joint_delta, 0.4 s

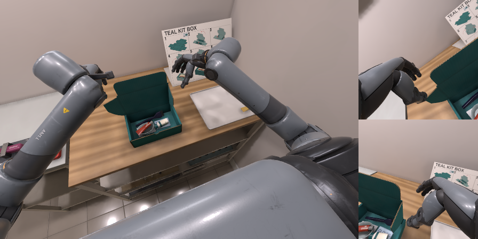R joints 9 48 -10 125 47 -65 49, 565 -204 1083, 9 48 -87, 100 -4 8, 74, tips 17 2 124, 28 92 125, 6 94 124, -17 94 121. L joints 35 37 -37 122 18 -91 55, 579 95 1111, 14 -3 -99, -99 3 -14, 44, tips 17 -16 124, 26 -77 125, 6 -77 125, -15 -77 121. Torso joints 756. Base. Camera 115 -25 1498, 51 -20 -84, -36 -93 0

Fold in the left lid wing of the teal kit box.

R570523432516421420533488t500506500i500494500m500492500r500494500 L461522610429681635371501t500500500i500500500m500500500r500500500 B500500500
